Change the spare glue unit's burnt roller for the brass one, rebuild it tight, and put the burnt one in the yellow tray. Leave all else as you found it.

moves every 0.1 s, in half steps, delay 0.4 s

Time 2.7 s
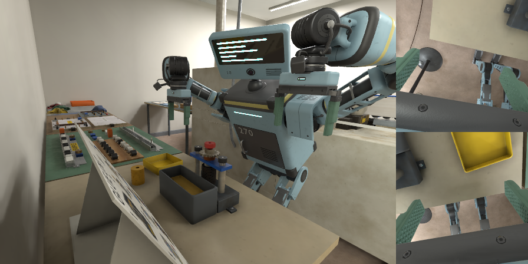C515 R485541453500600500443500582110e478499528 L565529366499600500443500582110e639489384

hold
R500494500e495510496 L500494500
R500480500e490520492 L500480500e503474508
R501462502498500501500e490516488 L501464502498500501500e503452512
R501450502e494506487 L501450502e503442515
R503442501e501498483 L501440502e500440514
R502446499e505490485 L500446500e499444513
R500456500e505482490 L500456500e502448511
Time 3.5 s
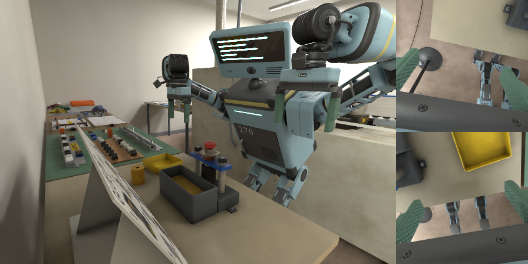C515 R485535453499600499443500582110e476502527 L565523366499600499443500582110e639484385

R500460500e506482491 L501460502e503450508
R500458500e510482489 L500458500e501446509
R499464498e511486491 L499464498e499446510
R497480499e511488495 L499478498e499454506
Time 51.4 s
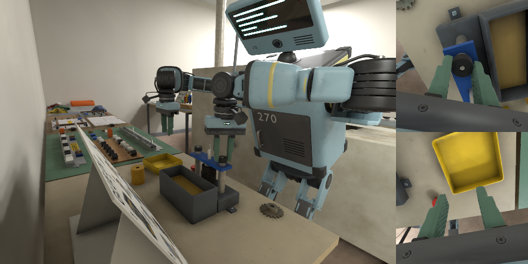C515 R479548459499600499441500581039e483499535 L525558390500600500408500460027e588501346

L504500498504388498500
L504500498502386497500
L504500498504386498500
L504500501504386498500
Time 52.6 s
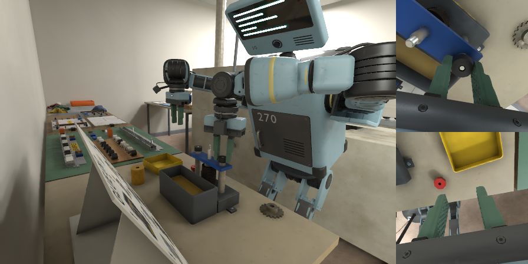C515 R483545460500600500441500581039e483497536 L525558389500600499596499470027e588496347

hold
L500498500500522500500
L500500500499576502500
L500500500499610502500
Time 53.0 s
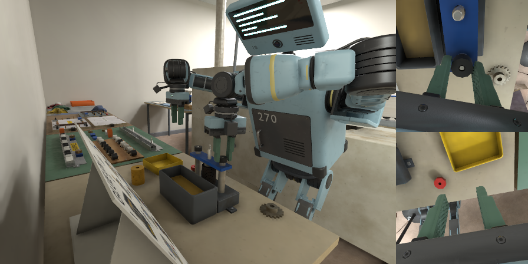C515 R483545460500600500441500581039e483497536 L525559389500600500587500550037e588493347

L500500500497618500500
L500500500497618500500
L500500500497620500500e501504498
L500500500499620502500
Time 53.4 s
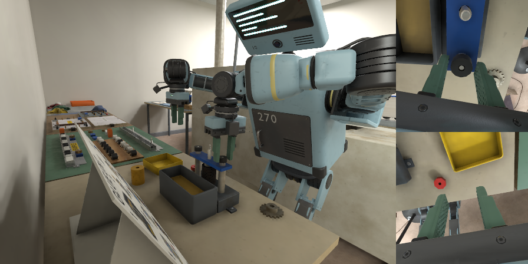C515 R483545460500600500441500581039e483497536 L525558390500600500597500523036e588495347

L500500500499618502500
L500502500497618500500
L500500500497620500500
L500500500499620502500
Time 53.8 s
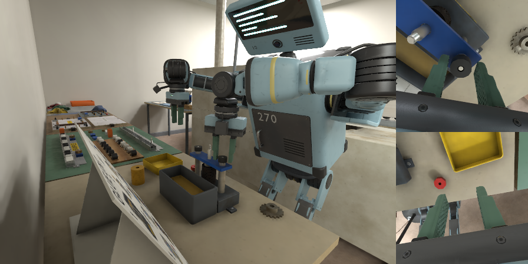C515 R483544460500600500441500581039e483497536 L525558389500600500579500439036e588497346

L500500500499618502500e501504498
L500500500497618500500
L499500502497620500500
L500500500499620502500
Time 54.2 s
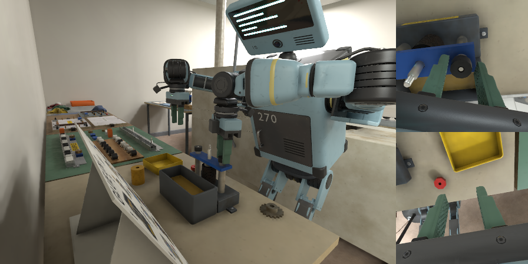C515 R483545460500600500441500581039e483497536 L525558390500600500492500400036e588500346

L500500500499618502500
L501500498499618502500e500504500
L500500500497620500500
L500500500497620500500
